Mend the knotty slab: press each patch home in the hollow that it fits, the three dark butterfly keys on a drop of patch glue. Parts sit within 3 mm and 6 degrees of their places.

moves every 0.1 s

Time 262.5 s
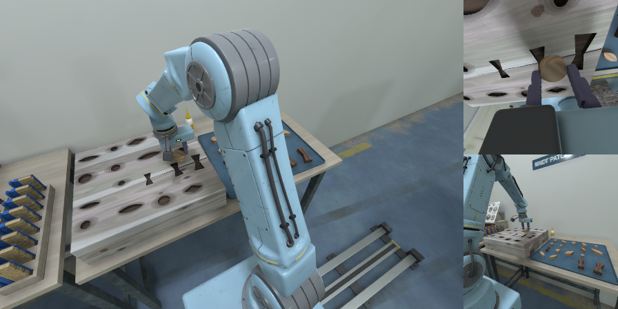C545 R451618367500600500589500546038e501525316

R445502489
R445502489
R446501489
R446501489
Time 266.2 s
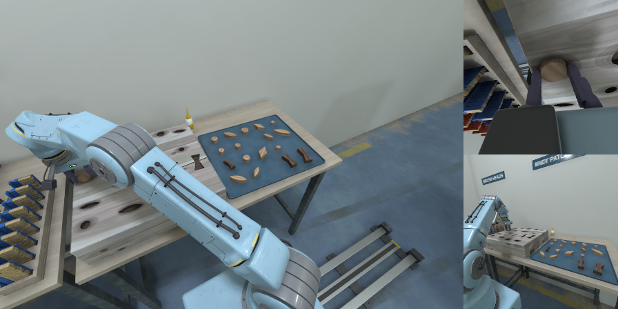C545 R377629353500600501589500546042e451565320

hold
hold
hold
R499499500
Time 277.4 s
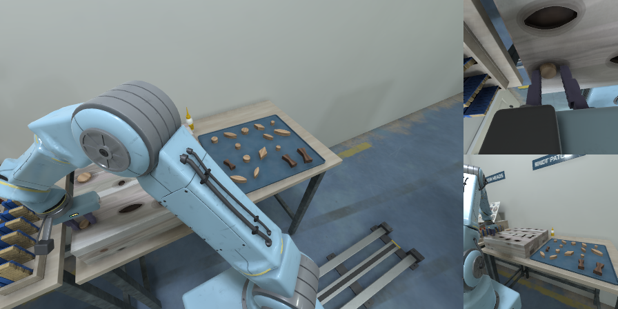C545 R400628314500600501589500546034e470536303

hold
hold
R499499500
R498499499
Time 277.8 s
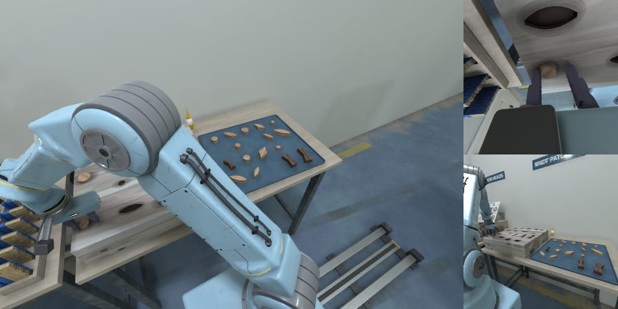C545 R400628314500600501589500546036e470537303

R498499499
hold
hold
hold
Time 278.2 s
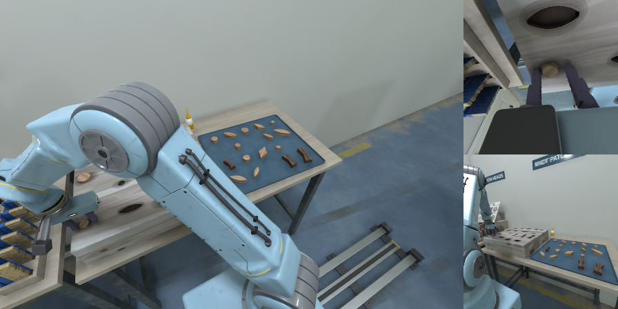C545 R399628314500600501589500546036e469537303

R500494500
R501486501
R504478506
R508474514499501500517
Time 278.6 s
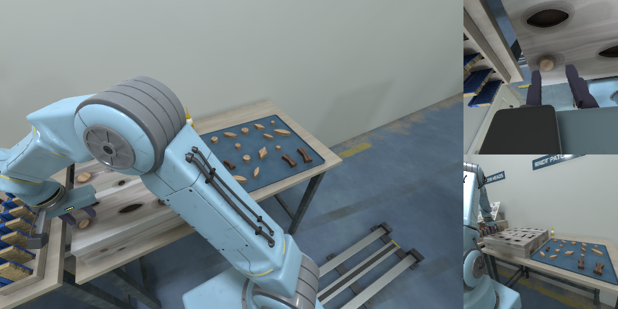C545 R401621315500600501589500546036e472535302

R516477527498504500500
R523485538496507500500
R527493543494511500500
R528498545491515500500
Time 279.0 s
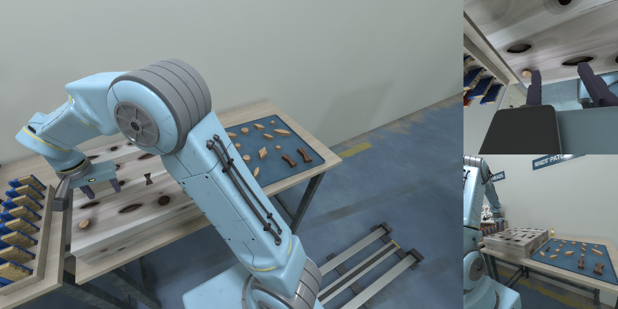C545 R409616329500600495593502536053e480532308

R529500545489520501500
R528501546487524502500
R527501544486525502500
R526501544485524503500
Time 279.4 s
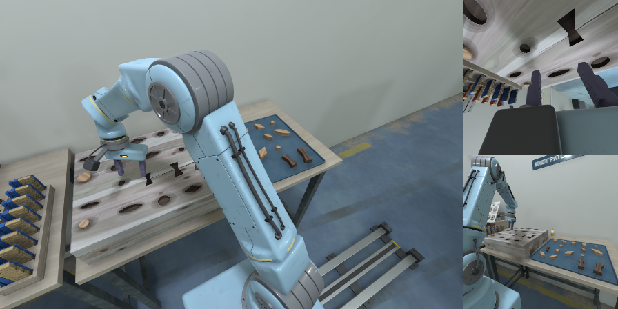C545 R421616348493597478600508502053e486532319

R527501545485525504500
R526501545486524505500
R526501545486524506500
R526501546486524507500
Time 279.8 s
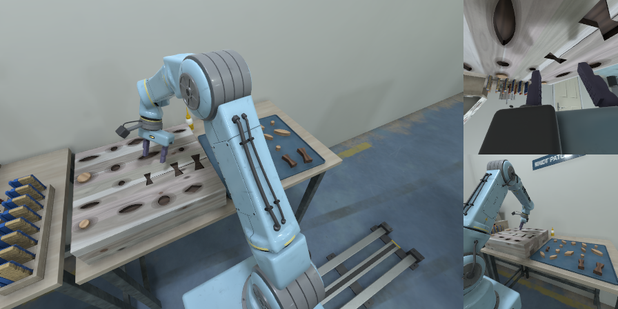C545 R432616368475589463593511464053e494536332

R526501546486524508500
R525500546487523508500
R525500546488523509500
R526500547488523511500
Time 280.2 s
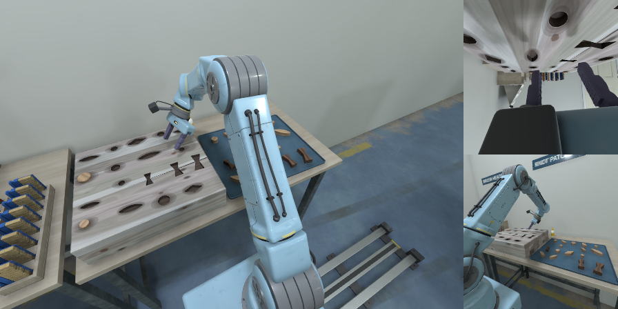C545 R444616391447575460569510428053e503542344

R526500547489522512500
R526500548489522512500
R526500549490522513500e528519524
R526500549491522514500e529520523
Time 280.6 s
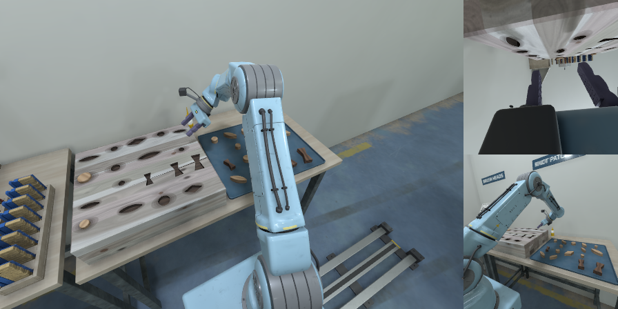C545 R456616412423557471539507408053e514550355

R526499549493521514500
R525499548494520514500
R526499548494519514500
R526501548496517513500
